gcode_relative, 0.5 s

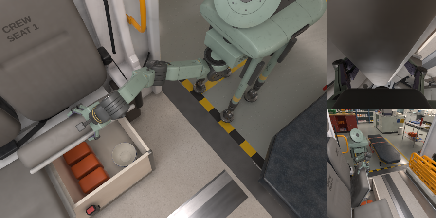R 922 -23 704, 51 -42 -75, 0 87 -49, 104. Camera 869 437 1524, -26 -36 -90, -80 60 -1

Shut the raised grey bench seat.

G91 G1 X-0.8 Y89.3 Z-64.5 A-20.7 B2.0 C-2.9 S94.8
